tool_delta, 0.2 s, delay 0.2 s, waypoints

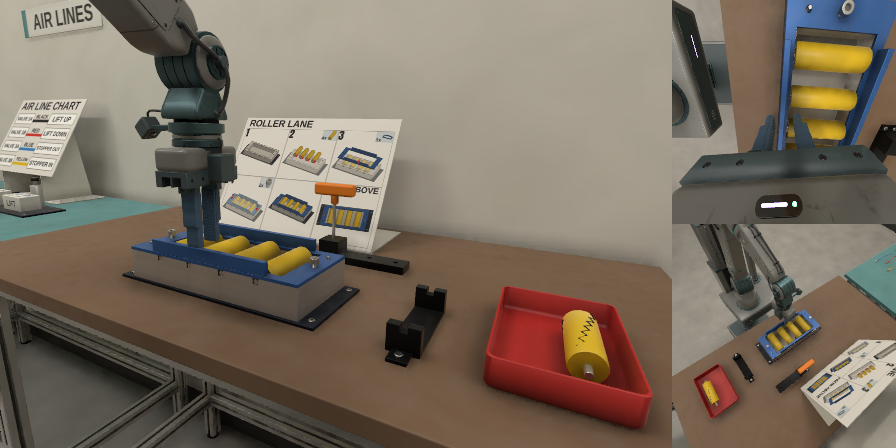R -181 146 522, 0 100 0, 31 0 95, 26. Base. Camera 239, 1 24 97, 100 -2 0

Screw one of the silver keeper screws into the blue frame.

R575550492500501451500 B500500500
